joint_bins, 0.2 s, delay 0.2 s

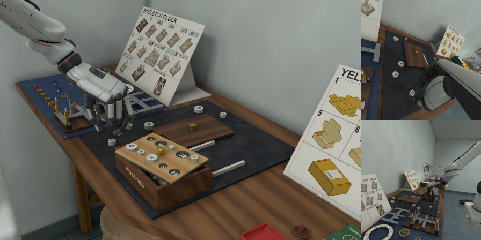R joints -35 -5 136 -65 55 90, 465 140 66, 0 0 -100, 82 -57 0, 26, tips 21 42 177, 34 90 178, 9 90 178, -14 57 94, -30 56 85. Torso joints 469. Base. Camera 178 -754 555, 44 78 -45, 87 -49 1

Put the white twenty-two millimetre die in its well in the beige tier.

128 129 128 127 127 129 48 128 128 128 128 128 128 128 128 128 128 128 128 128 128 128 128 128 128 128
